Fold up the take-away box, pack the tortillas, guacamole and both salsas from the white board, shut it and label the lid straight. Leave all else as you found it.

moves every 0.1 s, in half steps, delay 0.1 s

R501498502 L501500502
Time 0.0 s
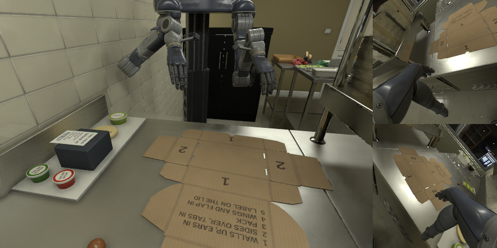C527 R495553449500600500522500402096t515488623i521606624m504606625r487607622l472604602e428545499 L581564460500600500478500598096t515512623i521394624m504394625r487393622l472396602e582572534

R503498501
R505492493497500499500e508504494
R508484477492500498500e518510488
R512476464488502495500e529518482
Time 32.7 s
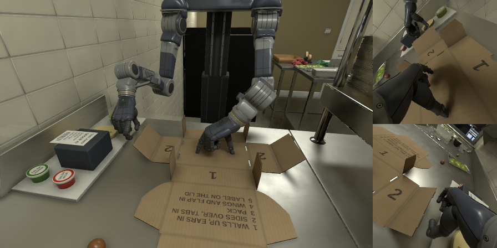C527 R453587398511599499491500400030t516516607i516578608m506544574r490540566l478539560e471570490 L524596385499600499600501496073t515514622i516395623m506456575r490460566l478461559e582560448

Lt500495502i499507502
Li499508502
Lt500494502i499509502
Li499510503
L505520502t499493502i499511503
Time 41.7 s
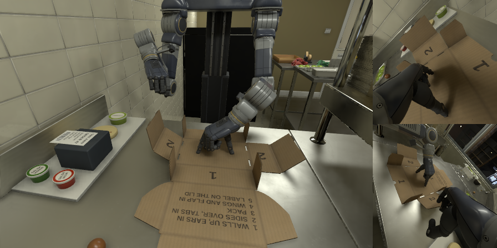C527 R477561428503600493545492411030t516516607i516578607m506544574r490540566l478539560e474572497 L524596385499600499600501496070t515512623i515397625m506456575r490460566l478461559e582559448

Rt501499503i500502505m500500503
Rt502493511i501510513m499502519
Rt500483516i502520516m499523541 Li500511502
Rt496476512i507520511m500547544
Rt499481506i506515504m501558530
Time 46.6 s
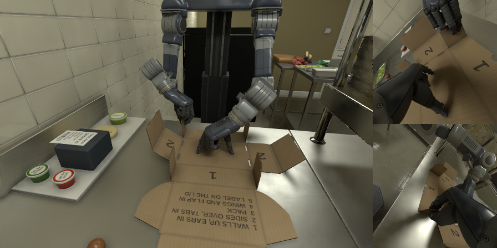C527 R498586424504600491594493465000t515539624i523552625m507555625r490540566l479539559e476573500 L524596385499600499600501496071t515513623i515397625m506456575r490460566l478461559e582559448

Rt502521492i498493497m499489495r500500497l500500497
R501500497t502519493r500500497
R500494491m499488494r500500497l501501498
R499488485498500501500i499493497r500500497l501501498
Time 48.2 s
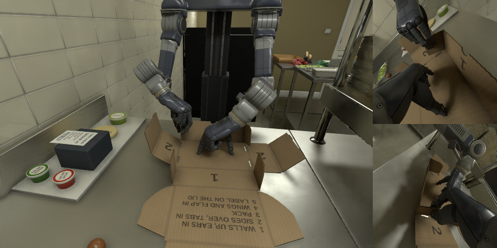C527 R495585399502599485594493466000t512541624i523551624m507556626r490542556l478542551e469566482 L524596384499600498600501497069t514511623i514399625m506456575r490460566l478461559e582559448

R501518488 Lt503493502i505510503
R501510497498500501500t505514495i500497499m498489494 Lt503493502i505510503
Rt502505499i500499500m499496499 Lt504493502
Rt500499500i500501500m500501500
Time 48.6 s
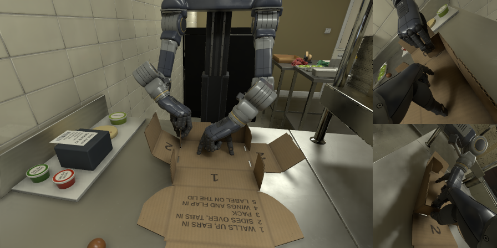C527 R495585398502599485594493466000t512540624i523551624m507556626r489543556l478542551e469566481 L524596384499600498600501497069t514511623i515399625m506456575r490460566l478461559e582559448

Rt500498500i500502500m501502500
Rt500497500i500504500m501503500 Lt504492502
Rt500496500i500505500m500504500
Rt502493500i500507501m500506499r500498504l500498504
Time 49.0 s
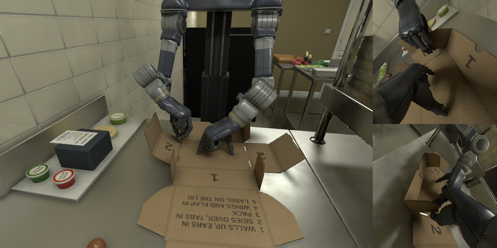C527 R495586398502599485594493466005t512537624i523555624m507559626r489543556l478542551e470566482 L524596384499600499600501497069t515511623i516399625m506456575r490460566l478461559e582560448

Ri501506501m499504499r500499503l500499503
Ri501504501r500498507l501498506 Lt504493502
Rt501499500i501502501m499500500r500499504l501499503
R502496499t501496500i500505501m500503500l500500502
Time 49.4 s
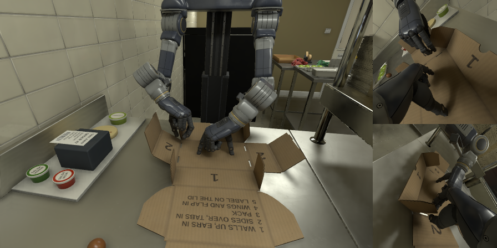C527 R495586398502599484594493466016t514531624i524561625m506563625r490540562l478539556e470566482 L524596384499600498600501497069t515511623i516399625m506456575r490460566l478461559e582559448

R501476497t501495500i500506500m500504500r500500502l500500502 Lt504494501
R499450494i500505500m500504500
R497424486r500500502
R495414473498500501500r500500502l501500502 Lt504495501
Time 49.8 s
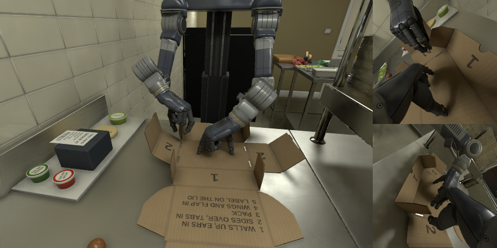C527 R494576396502599484594493466025t515527624i524567625m506567625r490540564l478539558e468563477 L524596384499600498600501497069t515511623i516399625m506456575r490460566l478461559e582559448

R489432445495500503500
R483458414490500503500 Lt504496501
R483482396487500505500 Lt504497500
R484498393487500505500
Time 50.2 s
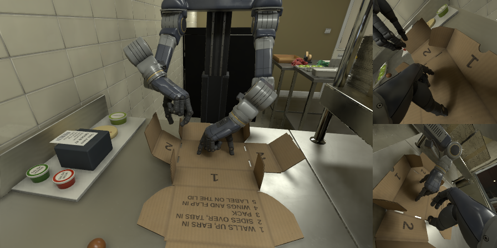C527 R491566376499597477594493467026t515527624i524567625m506567626r490540566l479539559e465552463 L524596384499600498600501497069t515511623i516399625m506456575r490460566l478461559e582559448

R485514404487500505500 Lt504497500i503510502
R486526419488500504500 Lt506497501
R491538448490500503500 Lt505496501
R496544475 Lt504496501
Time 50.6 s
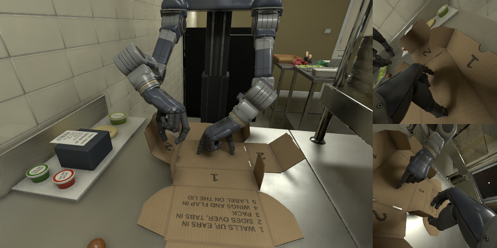C527 R489571361497596471594493468026t515527624i524567625m506567626r490540566l479539559e467543454 L524596384498600499600502497070t515512622i516399625m506456575r490460566l478461559e582560448

R496532493 Lt504495501
hold
Li502510502
hold
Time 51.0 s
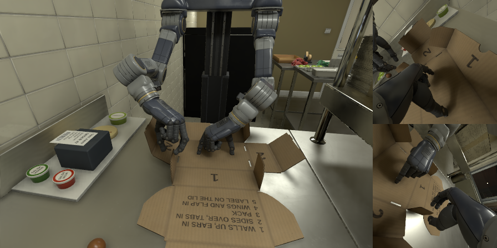C527 R488575360497595470594493468026t515527624i524567625m506567626r490540566l479539559e467543454 L524596384499600499600501497069t515512622i516399625m506456575r490460566l478461559e582560448

R501500502 Lt504496501
Lt504496501
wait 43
R503516496500498500500
R502532492500496500500
R502538487500496500500
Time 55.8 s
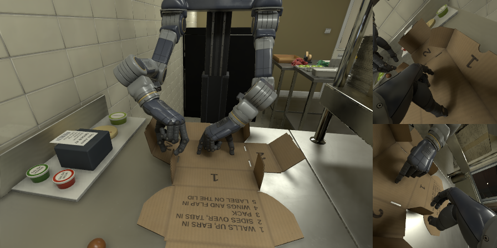C527 R489577359497595470595493469026t515527624i524567625m506567626r490540566l479539559e468543454 L524596384499600499600501497069t515512622i515399625m506456575r490460566l478461559e582559448

R502538487500496500500
R503532489498496501500
R503524494498496501500
R502512499
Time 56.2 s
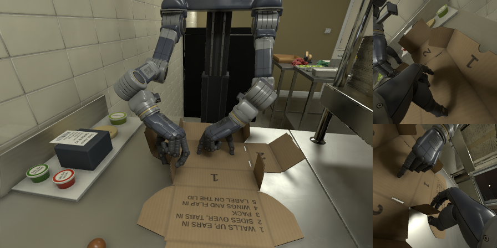C527 R489585356498595470596493472026t515527624i524567625m506567626r490540566l479539559e469540452 L524596384499600499600501497069t515512622i515399625m506456575r490460566l478461559e582559448

hold
hold
Rt500504500i500496500m500495500
Ri500495500
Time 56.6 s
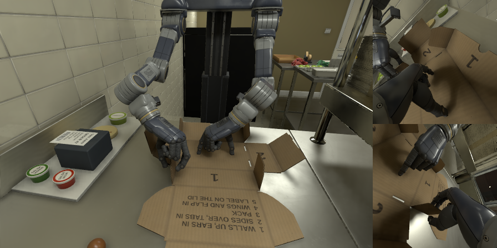C527 R489586356498595470596493472024t515527624i524566625m506566626r490540566l479539559e469540452 L524596384499600499600501497069t515512622i515399625m506456575r490460566l478461559e582559448

Rt500504500i500495500m500494500
Rt500504500i500495500m500494500
Ri500495500m500494500
Rt500504500i500495500m500494500
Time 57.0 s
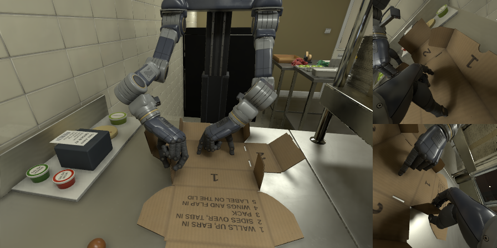C527 R489586356498595470596493472012t515532624i524560626m506558626r490540566l479539559e469541452 L524596384499600499600501497069t515512622i515399625m506456575r490460566l478461559e582559448

Rt500504500i500495500m500494500
Rt500504500i500495500m500494500
Rt500504500i500494500
Rt500501500i500498500m500498499
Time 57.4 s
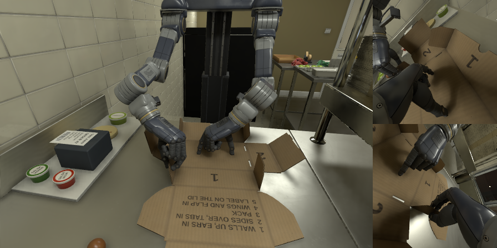C527 R489586356498595470596493472003t515535625i524554626m507553626r490540566l479539559e469541452 L524596384499600499600501497069t515512622i515399625m506456575r490460566l478461559e582559448

Rt501508497i499497498m499496497r500500499l500500499
Rt502515494i498495497m499492495r500500497l500500497
R501498502t502519492i498493496m499490494l501500497
R501492506t502517493r500500497
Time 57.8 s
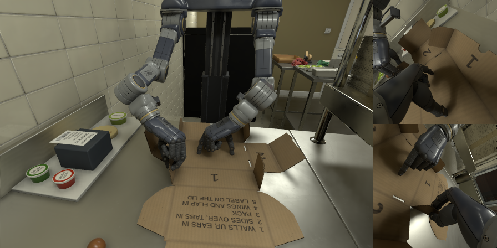C527 R489586356498595470596493472000t515538623i523551624m506553625r490540563l479539557e469541452 L524596384499600499600501497069t515512622i515399625m506456575r490460566l478461559e582559448

R503486514498500501500t502517494m499489495r500500497l501501498
R503482523496500502500l501500498
R505480531496500502500m499489495r500500497l500500498e487530527
R506480537496500500500i499495498r500501497l500500498 Li501510502
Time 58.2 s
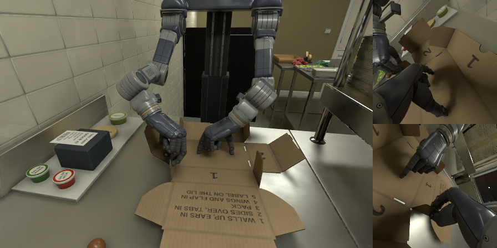C527 R490583360497595468596494473000t515538624i523550624m507552626r490540560l479540555e468546456 L524596384499600499600501496069t515511622i518399625m506456575r490460566l478461559e582560448

R507482544496500500500t502519492i499494498m499489494l500500498 Li499510502
R508488548496500502500 Li499510502
R510496549496500502500r500501498l500501498
R509504547496500502500 Li498510502
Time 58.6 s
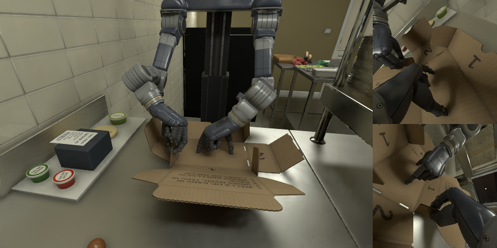C527 R491581370496593462596493473000t513538624i524550624m508551625r490541557l478540552e467555465 L524596385499600499600501495068t516511623i519399625m506456575r490460566l478461559e582560448

R509512547496500502500
R507520544498500501500t506519493r500501499l500501499
R507526539501500502500 Li497510502
R506530533501500502500
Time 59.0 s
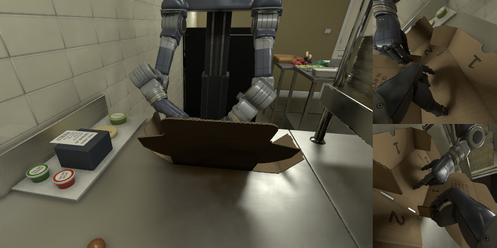C527 R492582378495591459596493473000t512538623i524550624m508551624r490542556l478542551e468561474 L524596385499600499600501495068t515511623i518399625m506456575r490460566l478461559e582559448

R504532525 Li496510502
R503534514503500501500t508519493m497490496r500501500 Li496510502
R500534504
R497536499 Li496510501
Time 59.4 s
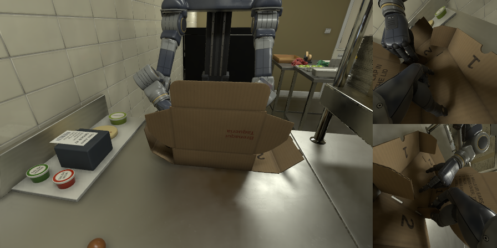C527 R493584381495590457596493473000t512538623i524550624m506551625r490543556l478542551e469564478 L524596385499600499600501495068t514510623i516399625m506456575r490460566l478461559e582559448

R498538496t509519493i498493497
R497536495t504518493
hold
Li499509502
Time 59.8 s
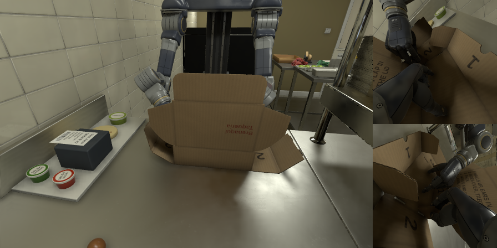C527 R493586382495590458596493473000t513538623i524550624m505551625r490543556l478542551e469564479 L524596385499600499600501495066t514510623i513401625m506456575r490460566l478461559e582559448

Li500509502
Li501508502
hold
Li501508502
Li501508502
hold
Li501508502
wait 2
Li501508501
Li501507501
Li502507501
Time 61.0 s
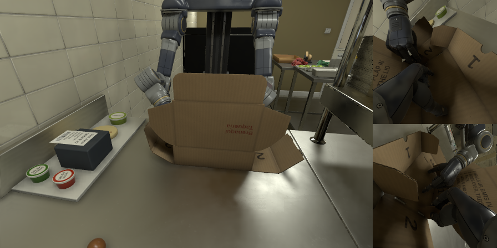C527 R493586382495591458596493473000t513538623i524550624m505551625r490543556l478542551e469565479 L524596385499600499600501496066t515510623i515401625m506456575r490460566l478461559e582559448

hold
Li502508502
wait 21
L503494501
L501462502
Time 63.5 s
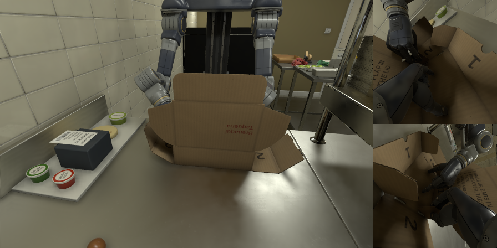C527 R493586382495591458596493473000t513539623i524550624m505551625r490543556l478542551e469565479 L524596385499600499600501496066t516509623i515401625m506456575r490460566l478461559e582559448

L498424501t499502500i500503501
L501402506501498502500t497504500i499491498
L518398522499494507500i499488497
L535406536500492513500t498502500i499489497
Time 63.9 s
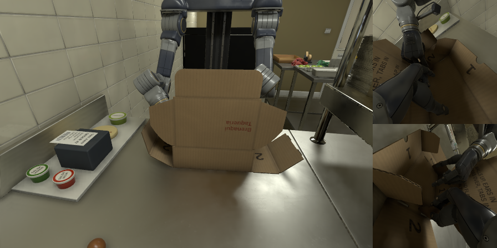C527 R493588380495591458596493473000t513539623i524551624m505551625r490543556l478542551e469565478 L524579386498600500600502497067t516511623i516402626m506456575r490460566l478461559e582558446

L551424545500488518500
L561440551500486521500
L558454549501486520500
L548464543502488517500
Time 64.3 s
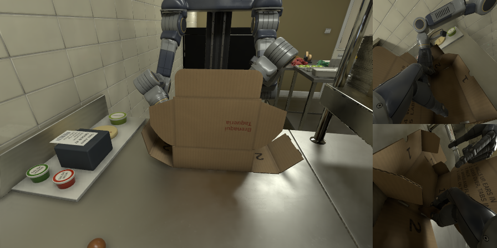C527 R493588380495591458596493473000t512539623i524551624m505551625r490543556l478542551e469565479 L535563396484599498599516507072t515512623i515394624m506456575r490460566l478461559e587564453

L536474533502490512500
L527482524500494509500
L514492513
L505498504
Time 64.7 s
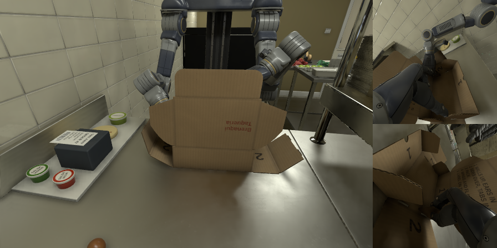C527 R493588380495590458596493473000t512539623i524551624m505551625r490543556l478542551e469565479 L542557402476597496596525513072t515512623i515394624m506456575r490460566l478461559e588566458

Rt505518494
hold
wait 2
L500502500
hold
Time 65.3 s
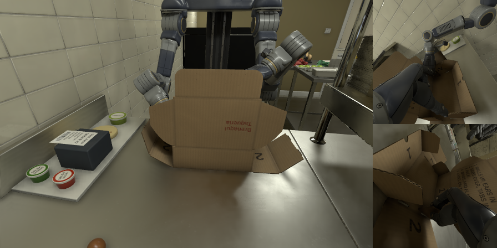C527 R493588380495590458596493473000t513539624i524551624m505552625r490543556l478542551e469565479 L542557402476597497596524513072t515512623i515394624m506456575r490460566l478461559e588566458

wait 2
Lt505497501i500498499m500500501
Lt532479502i502490496m499501515r500501505l500500501
Lt556448490i506475486m498471545r499491535l500500517
Lt554421470i509469479m498418543r494449554l492479541
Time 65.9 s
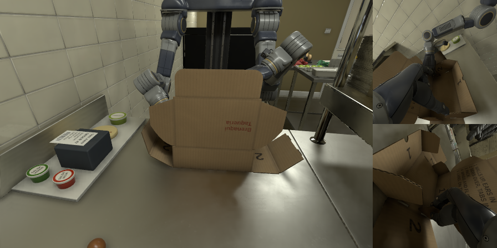C527 R493588380495590458596493473000t513539624i524551624m505552625r490543556l478542551e469565479 L542558402476597497596524513064t535502625i516388621m506458584r490461569l478461560e589566458

Lt519411454i509474478m499398514r493405532l483436537
Lt486430460i506484485m500423486r494411501l481423512
Lr497444478l488439486
Rt506518493m500489494 Lt486487493m500490491l496473483
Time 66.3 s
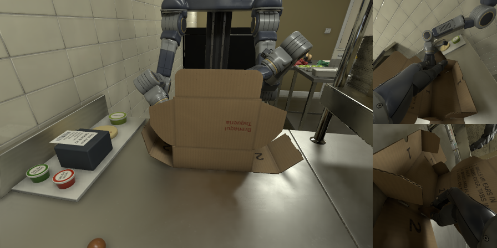C527 R493588380495590458596493473000t513539624i524551624m505552625r490543556l478542551e469565479 L542558402476597497596524513032t568404578i526359601m504356610r483369609l461394599e588566458

Lt492496499i501498497m500494495r500491492l500491491
L504516503498500505500i500499499m500496496l500497496
L510542506497504515500m500497497r500498498
L516568509494506523500i500499499
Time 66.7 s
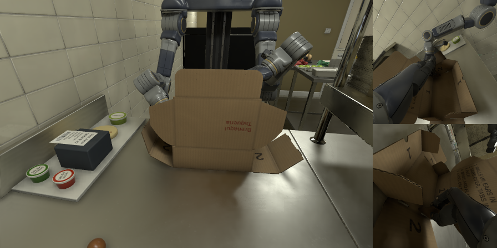C527 R493588380495590458596493473000t513539624i524551624m504551625r490543556l478542551e469565479 L543562403471596496595529511029t555396575i526358599m504348603r483355598l460378585e589568463

L522588511493508529500i500499498
L522594511493508529500t500500499
L516588505494506523500
L509574500494504514500i500500499
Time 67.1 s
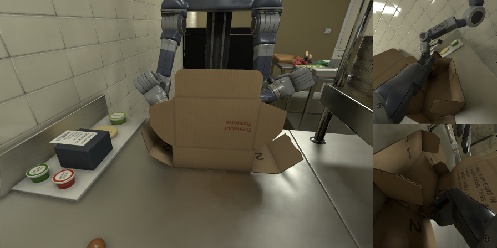C527 R493588380494590458596493473000t513539624i524551624m504551625r490543556l478542551e469565478 L546581404452587493587549504028t555396574i526359600m504347602r483355598l460378585e590573477

L504558498497502506500t501500500
L500540484t500499500i500499499
L495522462i501496495
L492512447
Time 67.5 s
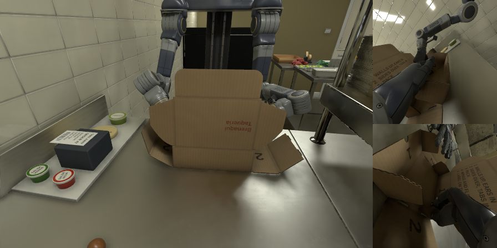C527 R493588380495590458596493473000t513539624i524551624m504551625r490543556l478542551e469565478 L547590401449586493586552503027t556396574i526360602m504347602r483355598l460378585e590573475

L493510449t500501500
L496514454500500500500t501501500
L494518460503500501500t501501500
L493522470504500500500
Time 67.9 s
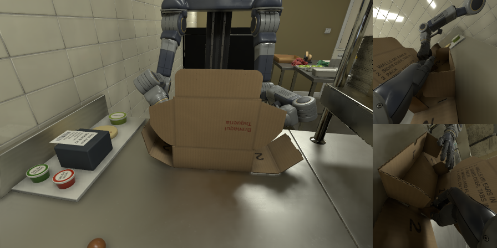C527 R493588380495590458596493473000t513539624i524551624m504551625r490543556l478542551e469564478 L546591390449585493586552503028t555396574i527359601m504347602r483355598l460378585e591569464

L494524480507500501500t503501501
L495526491510500502500
L496528502513500502500t501501501
L498530508514502501500
